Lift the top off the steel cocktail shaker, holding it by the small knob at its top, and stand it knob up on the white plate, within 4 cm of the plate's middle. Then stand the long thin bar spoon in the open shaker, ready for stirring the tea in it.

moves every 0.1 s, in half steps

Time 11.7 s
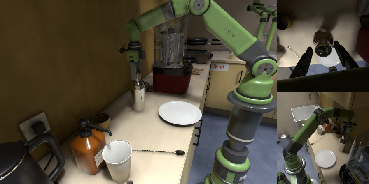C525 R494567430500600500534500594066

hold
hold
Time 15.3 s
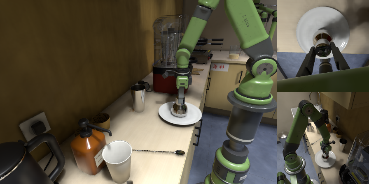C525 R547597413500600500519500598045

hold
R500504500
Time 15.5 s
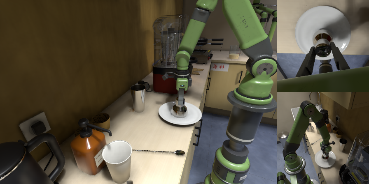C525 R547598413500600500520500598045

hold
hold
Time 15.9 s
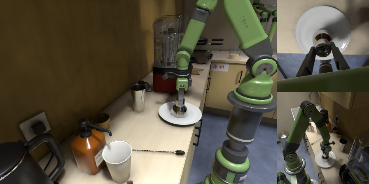C525 R547598413500600500520500598045

hold
R500502500
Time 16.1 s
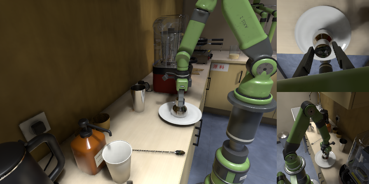C525 R547599413500600500520500598062

hold
hold
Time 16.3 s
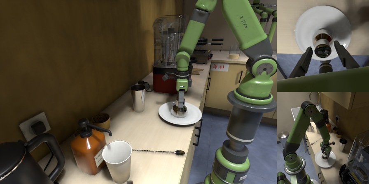C525 R547599413500600500520500598068

hold
hold
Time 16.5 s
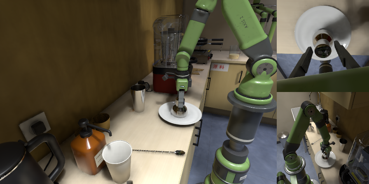C525 R547599413500600500520500598068

R498464499
R491434492
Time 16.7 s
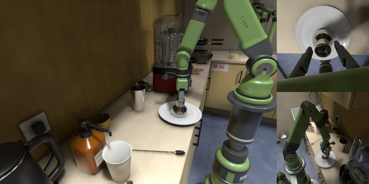C525 R547597413500600500520500598068

R465434471502498501500
R440458444502498504462
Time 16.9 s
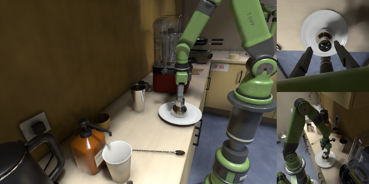C525 R544589411500600500519500598068

R422486428502496504500
R419508422
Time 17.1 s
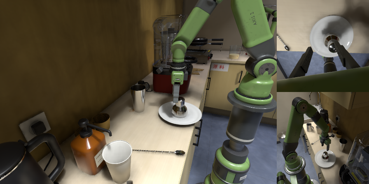C525 R536587403498600501518499598065

R417522421499498504500
R419528419499498504500
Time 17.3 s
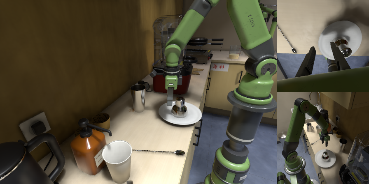C525 R528589395497600501517499598040

R420532421501496506500
R423536420501496506500
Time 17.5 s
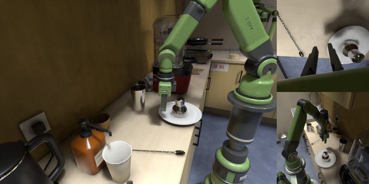C525 R520592387496600502516499599030

R423538420499498507500
R424540419499498507500
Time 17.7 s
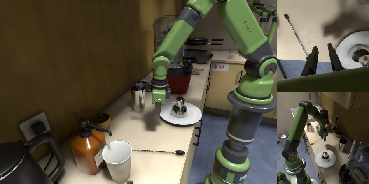C525 R512596379494600502515499599030

R426542420499498507500
R429546420499498507500
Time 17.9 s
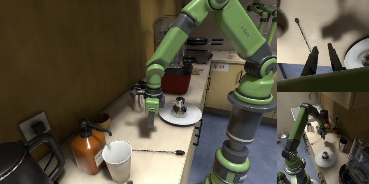C525 R504600370492600502514499599030

R433548424499498507500
R440554432501498508500
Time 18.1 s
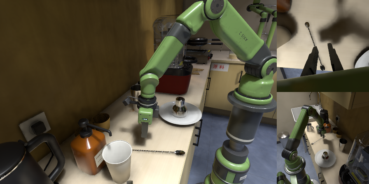C525 R498605362490599502514499599030

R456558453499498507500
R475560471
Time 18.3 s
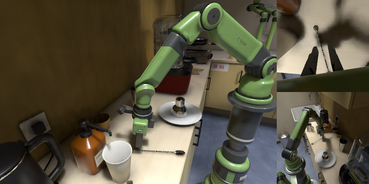C525 R493611357487599502513499599030

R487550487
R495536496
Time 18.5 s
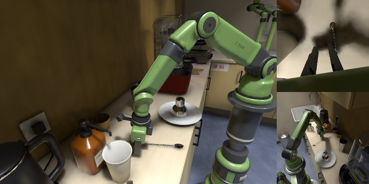C525 R491616355487599502513500599030

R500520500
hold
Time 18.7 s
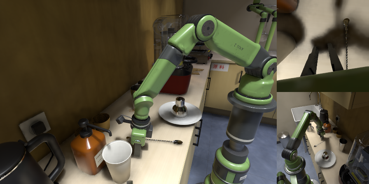C525 R491618355487599502513500599030

hold
R498480514500502500500
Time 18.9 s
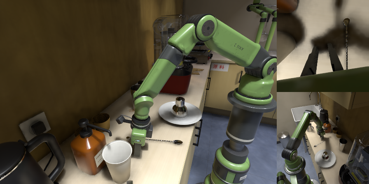C525 R491618355487599502513500599030

R497456531500504500500
R491456560499506502500
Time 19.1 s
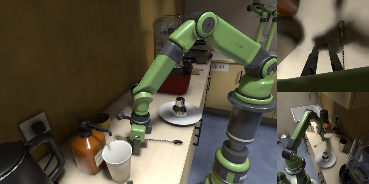C525 R491614358486599502514500599030

R493480580500508500500
R494510570500508500500
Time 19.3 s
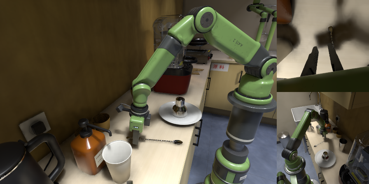C525 R490611366486599502517500599030

R497532544
R499540520
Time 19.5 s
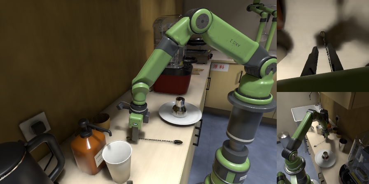C525 R490614371486599502519501598030

R499534507
R500518500
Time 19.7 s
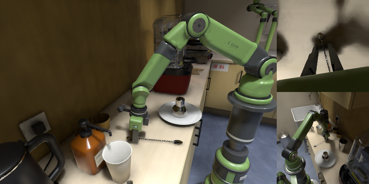C525 R489618372486599502519500598030

hold
hold
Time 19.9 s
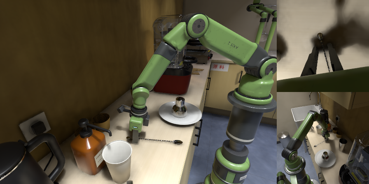C525 R489618372486599502519500598030

R500508500500500500470
R500510500
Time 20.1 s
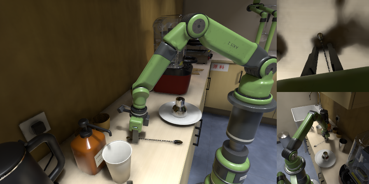C525 R489618372486599503519500598030

hold
R500510497
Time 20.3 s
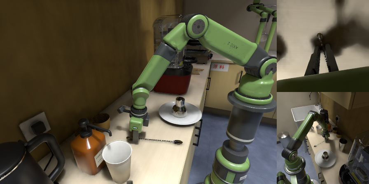C525 R489619372486599503519500598012

hold
hold
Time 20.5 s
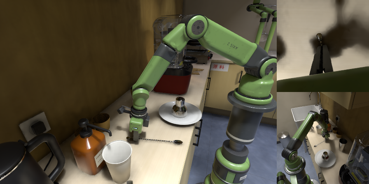C525 R489619372487599503519500598004

R497472503501498506500
R494442511501496511500
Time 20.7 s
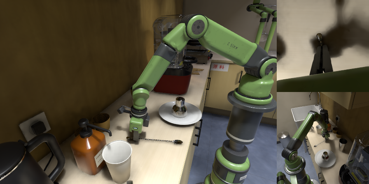C525 R489618372485599503518500598003

R489418522502494520500
R487412531504490527500
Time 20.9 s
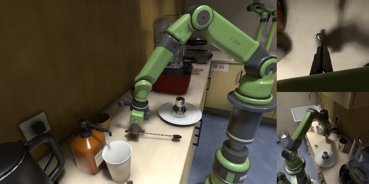C525 R488609374479598503516501599003

R486410535504488532500
R486414535505486535500
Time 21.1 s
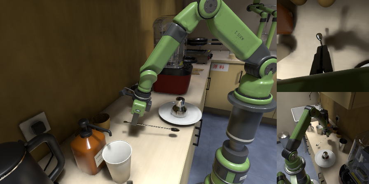C525 R487600378467594503512501599003

R488418537503486534500
R488418537503486534500
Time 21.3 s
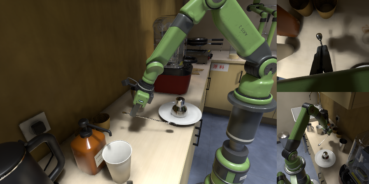C525 R485591381456590502506501600003

R489418538503486534500
R491418536503486534500
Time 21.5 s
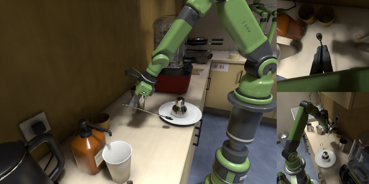C525 R484583385445583500501501600003

R491418536502488535500
R493416536502486535500
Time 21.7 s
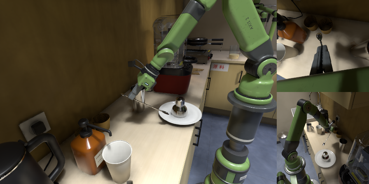C525 R483574389435576498496500600003

R495416535500486534500
R496414533500486534500
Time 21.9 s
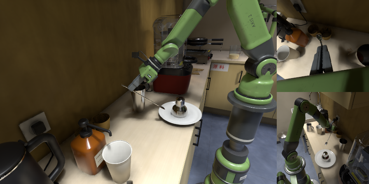C525 R483565392426567494491499600003

R497414534503486534500
R499414536503486534500
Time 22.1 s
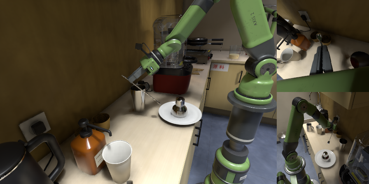C525 R483556396419558491486497599003

R500414534502486535500
R502416533502486535500
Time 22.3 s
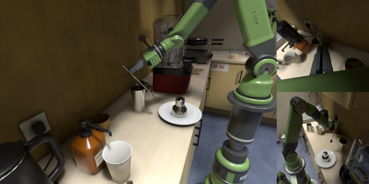C525 R483547400413547487482494598003

R503418534502486535500
R502422538502486535500
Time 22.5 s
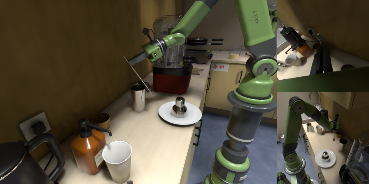C525 R483539403408536482478491597003

R501436543503486534500
R498456546503484534500
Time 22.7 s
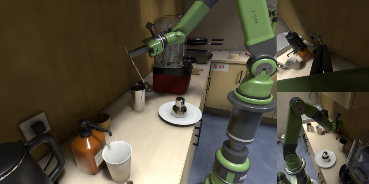C525 R483532407406525478474487596003

R496482549504484532500
R497502547503488528500
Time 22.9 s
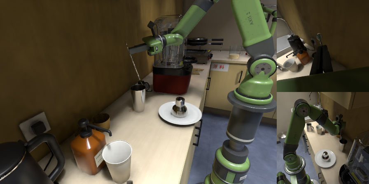C525 R483529412405514472470483594003

R500508528502492517500
R499504510
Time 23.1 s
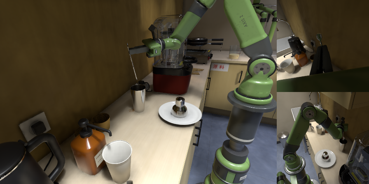C525 R483530416405507469469480593003

R500500500502500501500
hold
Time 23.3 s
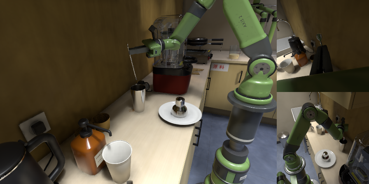C525 R483530416405507469468480593003

hold
R502532501
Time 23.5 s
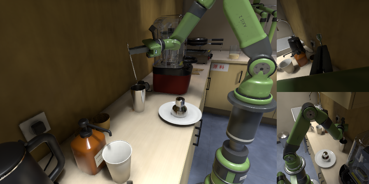C525 R483530416405507469469479593003

R502566504
R502590507
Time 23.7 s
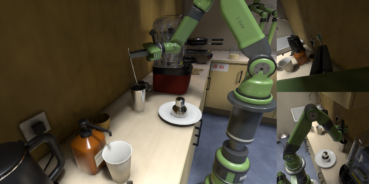C525 R483536417405507469469479593003

R504596508
R504598508
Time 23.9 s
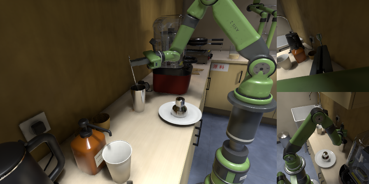C525 R483547417405507469469479593003

R505592507
R503580505
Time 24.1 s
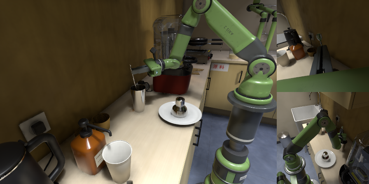C525 R484556418405506469469479593003

R502566504
R502550504
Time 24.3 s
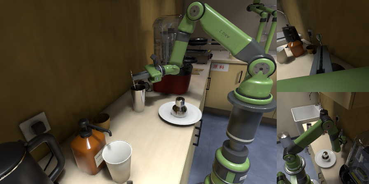C525 R484563419405506469469479593003

R503536503
R502520501
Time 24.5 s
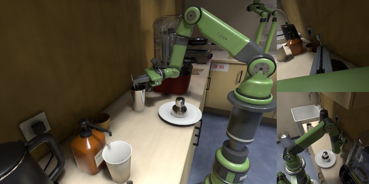C525 R484567419405507469469479593003

hold
hold
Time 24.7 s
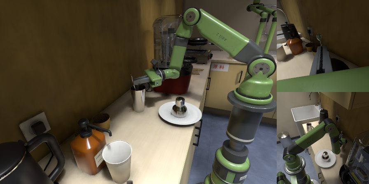C525 R484568419405506469469479593003

hold
hold
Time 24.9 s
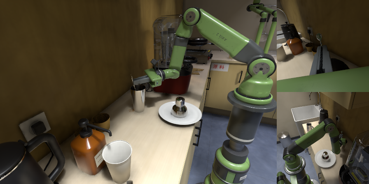C525 R484568419405506469469479593003

R500504500498500499529
hold
